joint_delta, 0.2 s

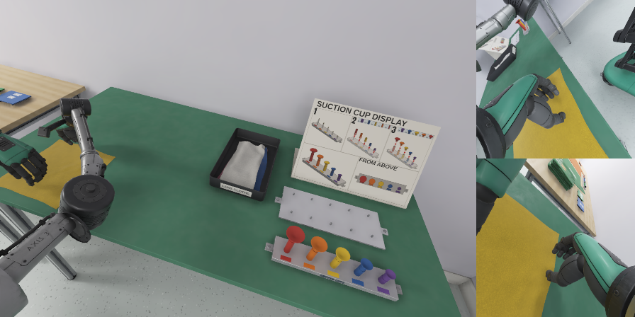R joints 90 23 -64 58 83 -65 -37, 705 -79 40, 14 -5 -99, 45 89 1, 40, tips 15 20 124, 21 74 125, 4 74 125, -12 75 121, -28 77 109. L joints 101 26 -86 78 120 -73 -62, 529 -13 42, 0 0 -100, 33 94 0, 40, tips 15 -19 124, 21 -74 125, 4 -75 125, -13 -75 121, -28 -77 109. Torso joints 163. Base. Camera 40 -578 619, 74 -10 -67, -3 -99 11

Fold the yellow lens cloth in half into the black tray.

R497501500500500502498501t500499500i500500500m500500500r500500500l501500500 L498498499499498502499501t500500500m500500500r500500500l500500500
